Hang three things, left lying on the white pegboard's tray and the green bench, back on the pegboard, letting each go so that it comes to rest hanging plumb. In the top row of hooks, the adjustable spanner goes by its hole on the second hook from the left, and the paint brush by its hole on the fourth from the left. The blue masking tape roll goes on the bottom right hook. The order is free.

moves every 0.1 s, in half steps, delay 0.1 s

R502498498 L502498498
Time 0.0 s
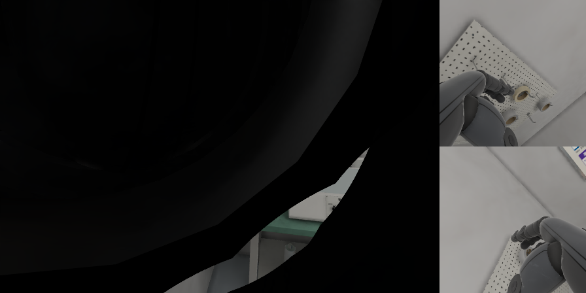C520 R537449400402511515515500599096t517487622i529606624m506607625r482607621e639458413 L495495295539513591592503460096t517513622i529394624m506393625r482393621e520562215

R502500498 L502500498
R504508499e503508496 L502508498e501504488
R504518499e506518493 L504518499e500512480
R503526496e504528493 L505528497e500522480
R503534496e503536495 L503534496e500530482
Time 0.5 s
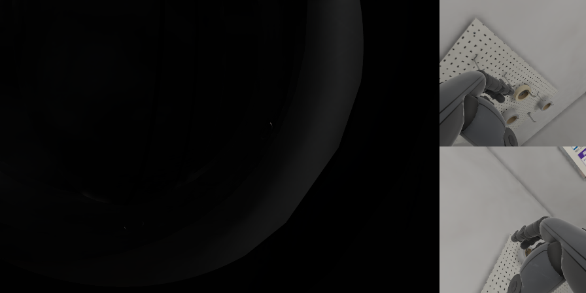C520 R537452400402511515515500599096t517487622i529606624m506607625r482607621e640462412 L495499295539513591592503460096t517513622i529394624m506393625r482393621e520565212

R502544498e503540496 L500542498e504536482
R504550499e502540498 L502550500e510540482
R504544499e502538500 L504546499e507538485
R504534499e500538498 L504534499e500532490
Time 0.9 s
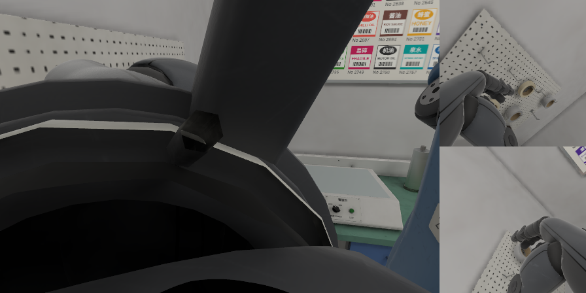C520 R537463399402511515515500599096t517487622i529606624m506607625r482607621e640471412 L495510295539513591592503460096t517513622i529394624m506393625r482393621e522573208

R502534498e500536498 L502534498e498532491
R502538498e500538498 L502538498e500534492
R502540498e500540498 L502538498e500536492
R502536498e500540498 L502536498e497534493
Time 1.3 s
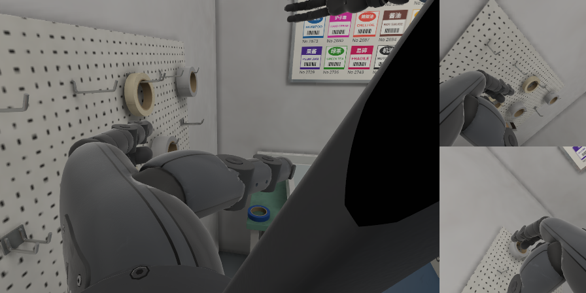C520 R537471400402511515515500599096t517487622i529606624m506607625r482607621e640480412 L495518295539513591592503460096t517513622i529394624m506393625r482393621e522581206

R504536499e500540498 L502538498e500536492
R504536499e500538498 L502536498e500534492
R502538498e500538498 L504538499e500534492
R502536498e498538498 L504536499e497536493
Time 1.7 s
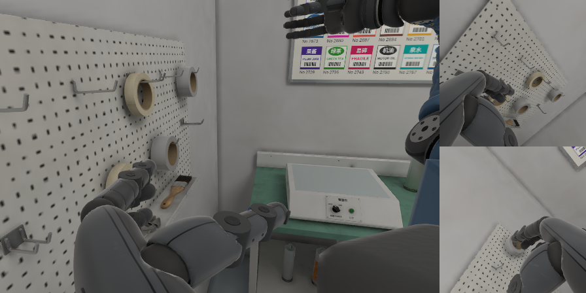C520 R537480400402511515515500599096t517487622i529606624m506607625r482607621e641489411 L495527295539513591592503460096t517513622i529394624m506393625r482393621e522589204

R502536498e500540498 L502536498e497536493
R502538498e500540498 L502538498e497536493
R502542498e500542500 L502542498e500538492
R504538499e500542500 L502538498e497536493
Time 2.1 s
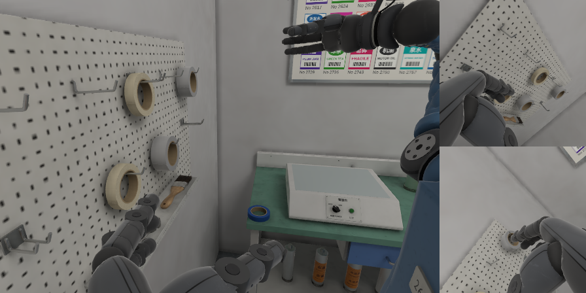C520 R537489399402511515515500599096t517487622i529606624m506607625r482607621e641498411 L495536295539513591592503460096t517513622i529394624m506393625r482393621e521597203

R504536499e500542500 L502536498e497534493
R502538498e498540500 L502538500e500536492
R502538498e498540500 L502538500e500534492
R504536499e500540498 L504536499e498532489
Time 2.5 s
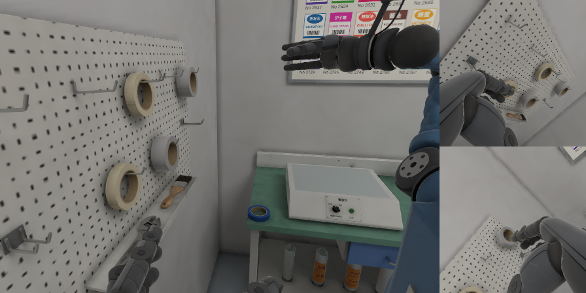C520 R537499399402511515515500599096t517487622i529606624m506607625r482607621e641507411 L495545295539513591592503460096t517513622i529394623m506393625r482393621e521605201

R504534499e500540498 L504532499e496530489
R504526499e500538498 L502526498e491526492
R504516499e501528496 L502516498e491516492
Re501514496 L502506498e496504491
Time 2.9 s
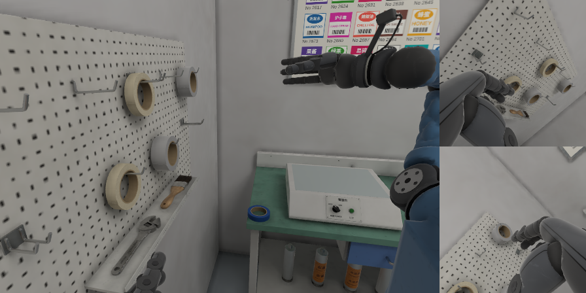C520 R537506399402511515515500599096t517487622i529606624m506607625r482607621e641516410 L495552295539513591592503460096t517513622i529394624m506393625r482393621e520610199

Le501498494
hold
hold
hold
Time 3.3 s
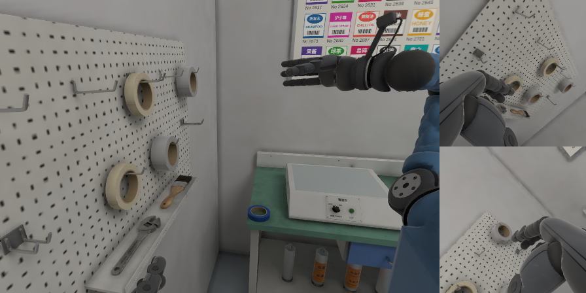C520 R538506399402511515515500599096t517487622i529606624m506607625r482607621e641516410 L495553295539513591592503460096t517513622i529394624m506393625r482393621e520610198

Rt500502501m500499500r500498500
Rt499509502r501491502
Rt498519503r501487503
Rt497530503r501487502
Rt499531501r501487501
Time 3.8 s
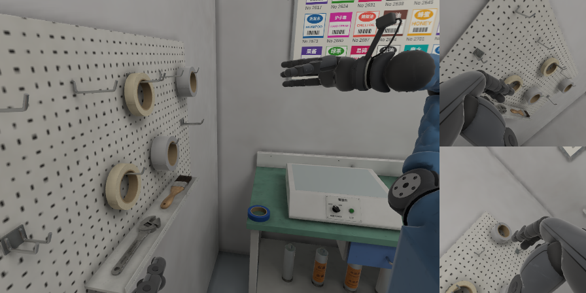C520 R537506399402511515515500599090t515500625i529606624m506606625r483597623e641516410 L495553295539513591592503460096t517513622i529394624m506393625r482393621e520610198

Rt502531497r501487501
Rt504530494r501487500
Rt505529491r501487499
Rt505526489r501487499
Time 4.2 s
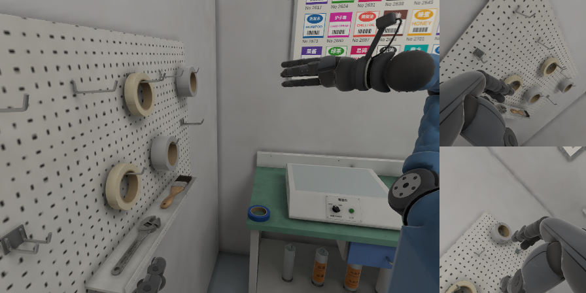C520 R537506399402511515515500599052t517538622i529606624m506606625r484581624e641516410 L495553295539513591592503460096t517513622i529394624m506393625r482393621e520610198

Rt505523489r501488498
Rr501488497
Rr501488497
Rr501488496
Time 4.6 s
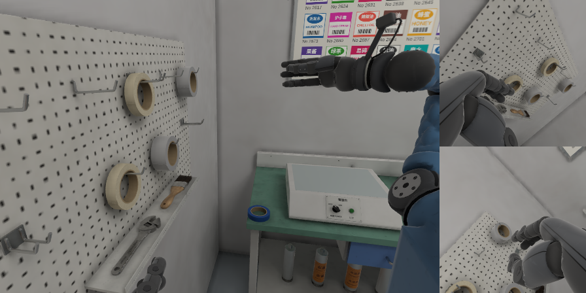C520 R537506399402511515515500599026t522563611i529606623m506606625r486566621e641516410 L495553295539512591592503460096t517513622i529394624m506393625r482393621e520610198

Rr501489496
R504498499r501489495
Rr501489494
R504496499r501490494
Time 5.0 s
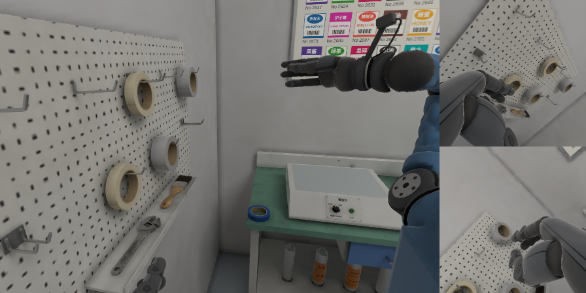C520 R538506399402511515515500599025t523565610i529606624m506606625r487552616e641516410 L495553295539512591592503460096t517513622i529394624m506393625r482393621e520610198

Rr501490493
R504498499r501491493
Rr501491493
R502500498r501492492
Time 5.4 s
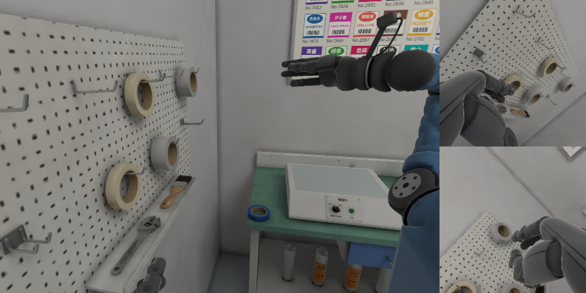C520 R538506399402511515515500599025t523565610i529606624m506606625r488539608e642516410 L495553295539512591592503460096t517513622i529394623m506393625r482393621e520610198

R500502498496498499500r501492492
R496508497492494500500r500493492
R491516496486490499500r500493491e498508508
R487524495480486498500r500495493e500510508
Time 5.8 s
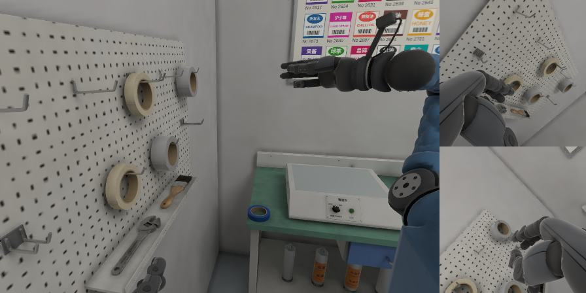C520 R537508399401512511512504599025t523565610i529606624m506606625r489530598e641517412 L495553295539512591592503460096t517513622i529394624m506393625r482393621e520610198

R484528490474484499500r500497494e499514516
R481534486467480499500r500499496e495520522
R477538481461476500500r500500496e495524525
R477540475453472500500r500500496e494528527
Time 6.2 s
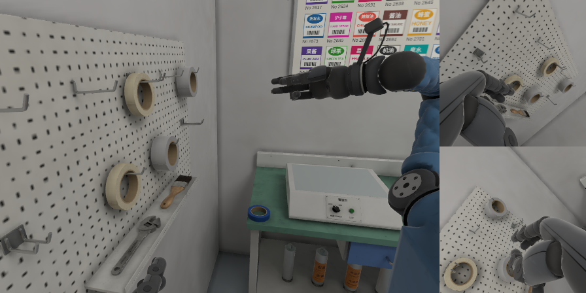C520 R532515396401513495498526596025t523565610i529606623m506606625r489526590e640521416 L495553295539512591592503460096t517513622i529394624m506393625r482393621e520610198

R478540467447470501500r500500496e489532530
R479536457440468502500r500500496e489534532
R480530451434466502500r500501496e485538534
R483520445428466503500r500501497e482542535
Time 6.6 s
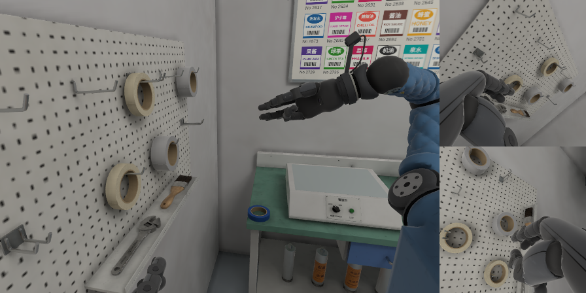C520 R526524387406504467477564573025t523565610i529606623m506606625r489526585e638529423 L495553295539513591592503460096t517513622i529394624m506393625r482393621e520610198

R488508442422466502500r500501497e480544535
R492494441416466503500r500501496e476546536
R495480446409466503500e472550537
R497468456403468502500r500501496e468554536
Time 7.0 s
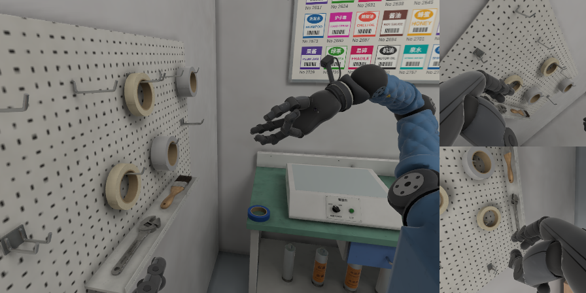C520 R524524374417475451464592514025t523565610i529606623m506606625r488527580e633539431 L495553295539513591592503460096t517513622i529394624m506393625r482393621e520610198

R496456469400470501500r500501496e464556533
R495448485396472498500e461556531
R491446504393474496500r500501497e457558530
R485450523391476491500r500501497e451558527
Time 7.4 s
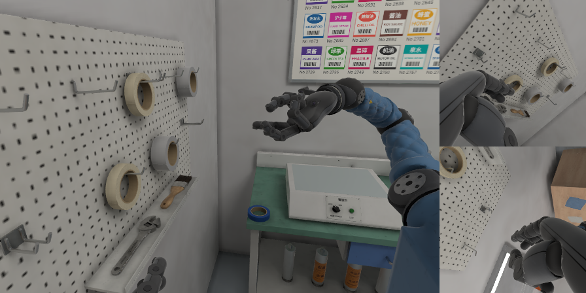C520 R522513369426441468470572437025t523565610i529606623m506606625r488528576e625551437 L495553295539513591592503460096t517513622i529394624m506393625r482393621e520610198

R475460540392480487500r500501497
R466474552393484485500r500502497
R457494560394486480500r500502497
R446514564397488476500r500502497
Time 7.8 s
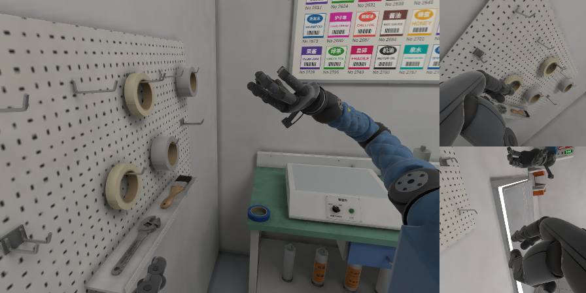C520 R515506381421440510487501401025t523565610i529606623m506606625r488530572e614562441 L495553295539513591592503460096t517513622i529394624m506393625r482393621e520610198

R437538564400492471500r500502497
R435560556405494466500r500502497e440546502
R436578544412496463500e445538499
R437594530418500460500e442538496
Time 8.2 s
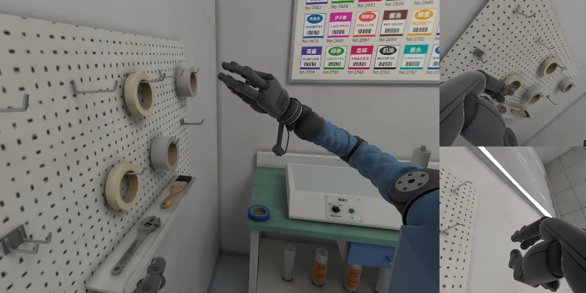C520 R500518395409481536484435426025t523565610i529606623m506606625r488533568e601573442 L495553295539513591592503460096t517513622i529394624m506393625r482393621e520610198

R442606514425502458500e442538494
R451614498434502455500e445534490
R460616485442502453500e447530489
R472614476451504453500e448526487
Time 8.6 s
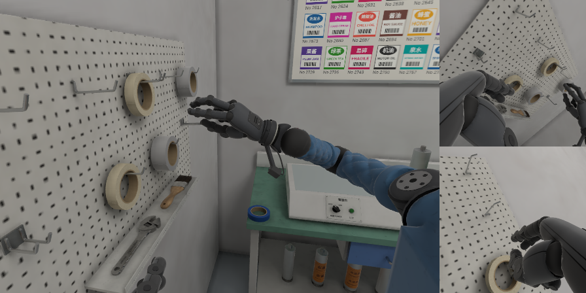C520 R487545397412533533457415469025t523565610i529606623m506606625r488533568e590580440 L495553295539513591592503460096t517513622i529394624m506393625r482393621e520610198

R482612468457506454500e451522488
R493604464464506458500e458520487
R502592462470504459500e460518485
R508582461475504462500e462516486 L504498499
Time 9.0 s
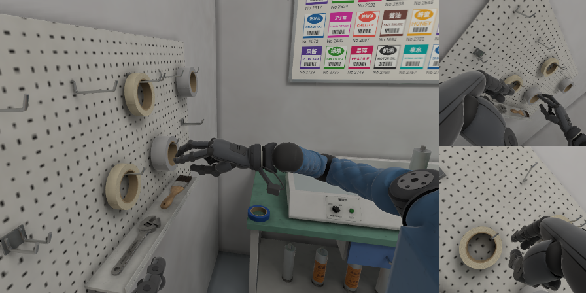C520 R484571390431569520429430496025t523565610i529606623m506606625r488533568e580585437 L495553295539513591592503460096t517513622i529394624m506393625r482393621e520610198

R511570466483504466500e466512487
R514558470486502470500e474510488
R516546475489502475500e478508489
R515536479494502480500e479506492
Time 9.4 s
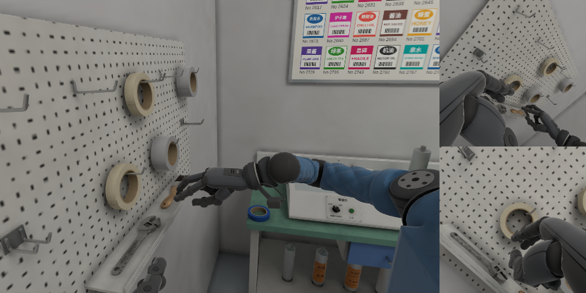C520 R487587382451586511414450507025t523565610i529606623m506606625r488533568e574587435 L495553295539512591592503460096t517513622i529394624m506393625r482393621e520610198

R512524484497502485500
R508514489498500491500
hold
R504500499498500500500
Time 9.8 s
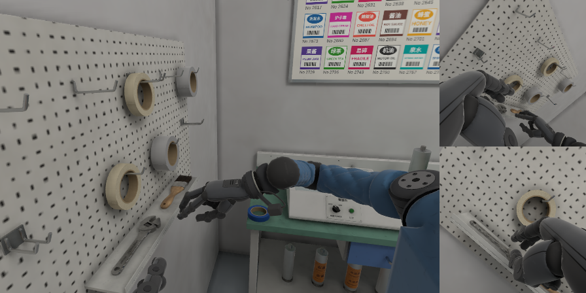C520 R489592379460591509409459508025t523565610i529606623m506606625r488533568e572588434 L495553295539512591592503460096t517513622i529394624m506393625r482393621e520610198

hold
R502496498500500500500
hold
R487506503
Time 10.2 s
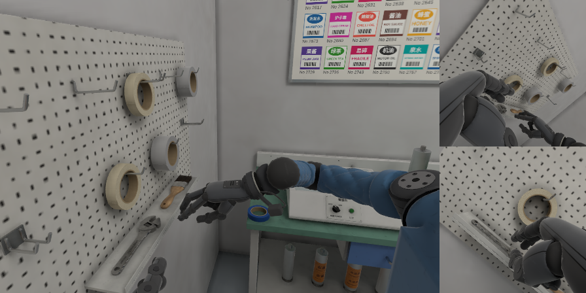C520 R489592379460591508409459509025t523565610i529606623m506606625r488533568e572588434 L495553295539513591592503460096t517513622i529394624m506393625r482393621e520610198

R461518508
R436530513
R419538518
R414540519
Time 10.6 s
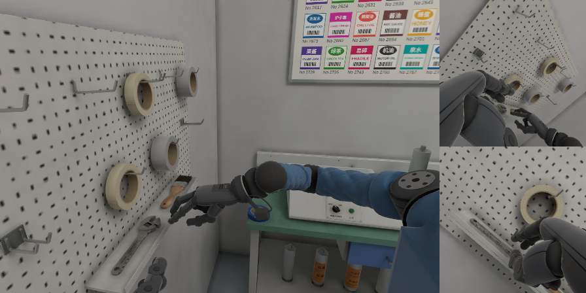C520 R478598381460591508409459509025t523565610i529606623m506606625r488533568e568592430 L495553295539513591592503460096t517513622i529394624m506393625r482393621e520610198

R415538517
R427532515e468510477
R445524511
R468510507
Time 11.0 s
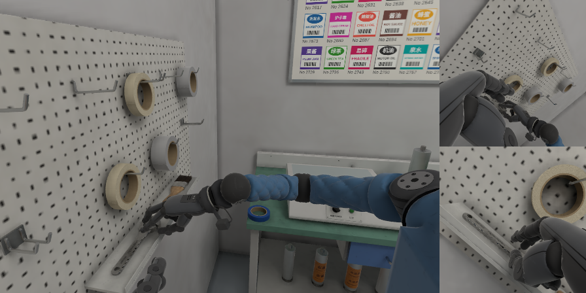C520 R460606385460591508409460509025t523565610i529606623m506606625r488533568e561595425 L495553295539512591592503460096t517513622i529394624m506393625r482393621e520610198

R489502502
hold
hold
R502498500500500500500
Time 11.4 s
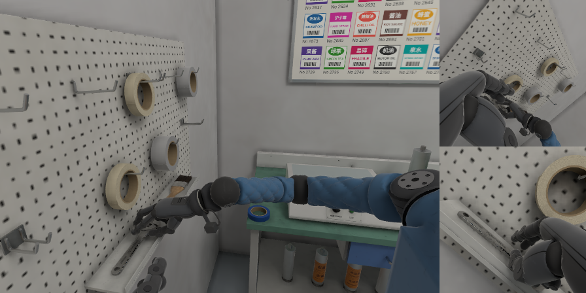C520 R457607386460591508409459509025t523565610i529606623m506606625r488533568e560595425 L495553295539512591592503460096t517513622i529394624m506393625r482393621e520610198

R500498502501500494500
R496498501501500488500
R494498501502500482500
R494500501502500480500
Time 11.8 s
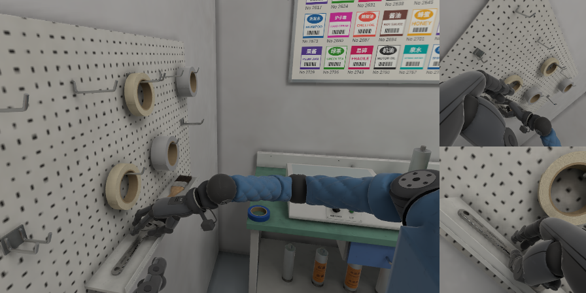C520 R456608386468594509406467508025t523565610i529606623m506606625r488533568e557593423 L495553295539513591592503460096t517513622i529394624m506393625r482393621e520610198

R494498501502500482500
R496500501501500486500
R498504500501500488500
R498506502498500489500
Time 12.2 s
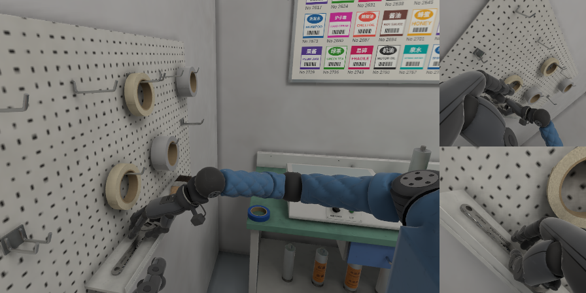C520 R455609386480597510403479508025t523565610i529606623m506606625r488533568e552591421 L495553295539512591592503460096t517513622i529394624m506393625r482393621e520610198

R493506503
R487506503502502502500
R487506503502502509500
R491506502503500513500
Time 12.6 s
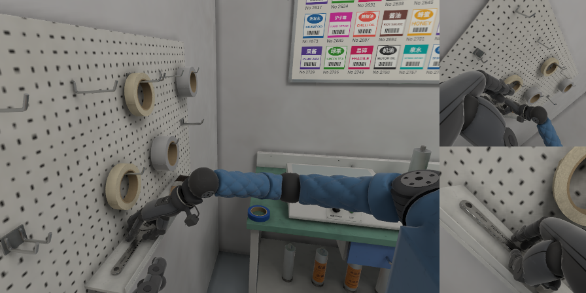C520 R452611387480597510403479509025t523565610i529606623m506606625r488533568e551591419 L495553295539512591592503460096t517513622i529394623m506393625r482393621e520610198

R493506503503500515500
R493506503503500515500
R496504501502500511500t501501499
R498502500502500509500
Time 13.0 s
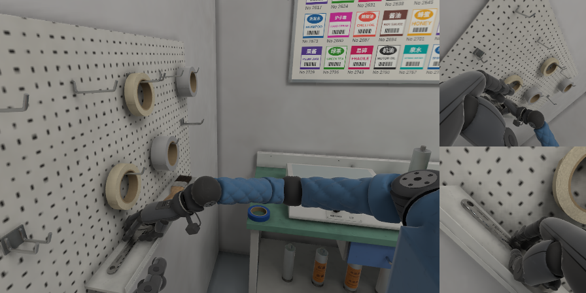C520 R450612387470595512405469508024t523565609i529606623m506605625r488533568e553594420 L495553295539513591592503460096t517513622i529394624m506393625r482393621e520610198

Rt501501499
Rt500501498m500502499
Rm500503499
Rt499500499m500505499
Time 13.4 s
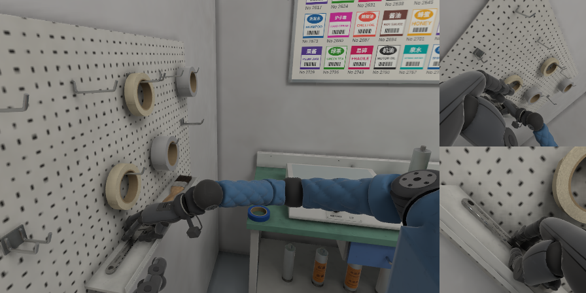C520 R450613387468594513406467508022t524566608i529606623m506604625r488533568e554595420 L495553295539513591592503460096t517513622i529394624m506393625r482393621e520610198

Rt499499501m500506499
Rt499498503m500496500
Rt500498504i500496501m500487501
Rt500497504i499487504
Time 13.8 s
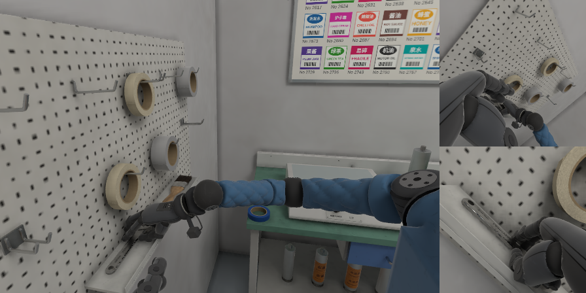C520 R450612387468594513406466508021t523565609i529605624m506601625r488533568e554595420 L495553295539512591592503460096t517513622i529394624m506393625r482393621e520610198

Ri499487503
Ri499487502m500493500
Rt501500499i499487502m500494500
Rt501502498i499490502m500494500
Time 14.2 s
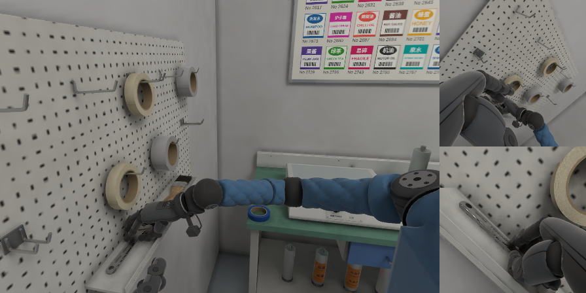C520 R450611387467593512406466508016t523562612i528595627m506593626r488533568e553595420 L495553295539512591592503460096t517513622i529394624m506393625r482393621e520610198

Rt500503497m500493500
Rt500506495m500493499
Rt500508493m500492499
hold
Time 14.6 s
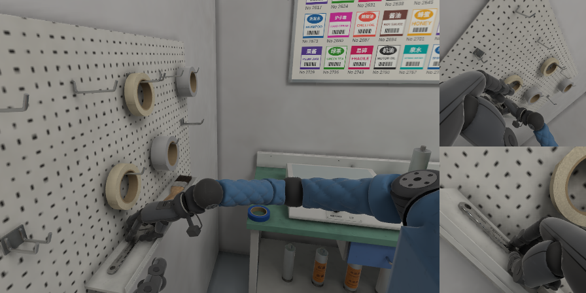C520 R450612387467593512406466508015t522561611i528594627m506591625r488533568e553595420 L495553295539512591592503460096t517513622i529394624m506393625r482393621e520610198

hold
R504502501t501507497
R504498501500502498500t502510495
R504492501500504502500t503512495
R504486499499506506500t503513493
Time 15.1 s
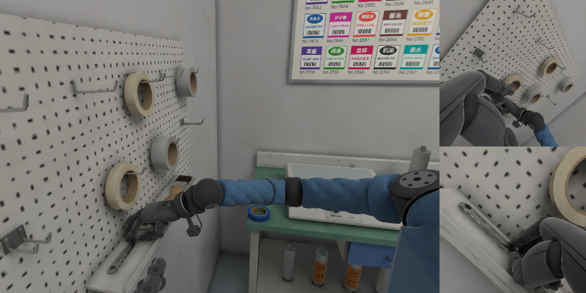C520 R450611387467593513407465509014t522561612i528593627m506592626r488533568e554595420 L495553295539512591592503460096t517513622i529394624m506393625r482393621e520610198

R504478499500504510500t503516489
R505474497499500512500t503517485
R504480499
hold
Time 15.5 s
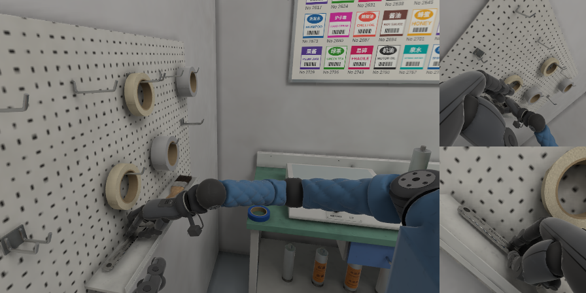C520 R450608387461591513409459511014t523563613i528595627m506593625r488533568e555595421 L495553295539512591592503460096t517513622i529394624m506393625r482393621e520610198

hold
hold
R504494499
R504494499
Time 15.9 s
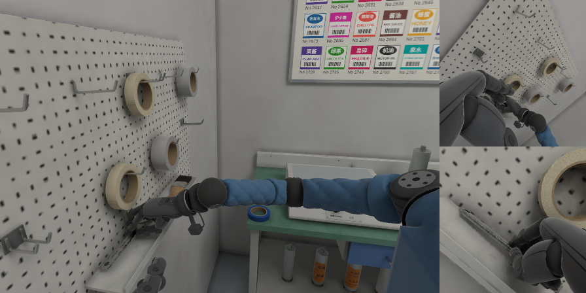C520 R450608387461591513409459511010t524567609i528595627m506593626r488533568e555595421 L495553295539512591592503460096t517513622i529394624m506393625r482393621e520610198

R504490499500500508500
R504482499501500516500
R508476500502500521500
R513472499501500523500t498494503e518506510
